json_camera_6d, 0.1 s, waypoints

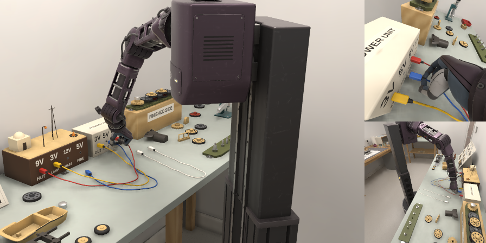R -253 93 1672, -39 80 45, 67 -9 74, 0, tips 14 29 90, 16 43 92, 6 37 53, -9 36 47, -18 35 43. Base. Camera 664, 2 -95 -32
{"arm": {"position": [-0.253, 0.093, 1.672], "rotation": [-0.634, -0.590, 0.500, 0.667, -0.089, 0.740], "gripper": 0.000, "thumb": [0.014, 0.029, 0.090], "index": [0.016, 0.043, 0.092], "middle": [0.006, 0.037, 0.053], "ring": [-0.009, 0.036, 0.047], "little": [-0.018, 0.035, 0.043]}, "base": [0.000, 0.000, 0.000]}

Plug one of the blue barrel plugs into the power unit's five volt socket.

{"arm": {"position": [-0.263, 0.091, 1.678], "rotation": [-0.632, -0.592, 0.500, 0.667, -0.088, 0.740], "gripper": 0.000, "thumb": [0.015, 0.035, 0.088], "index": [0.017, 0.038, 0.089], "middle": [0.006, 0.037, 0.053], "ring": [-0.008, 0.035, 0.048], "little": [-0.018, 0.035, 0.043]}, "base": [0.000, 0.000, 0.000]}
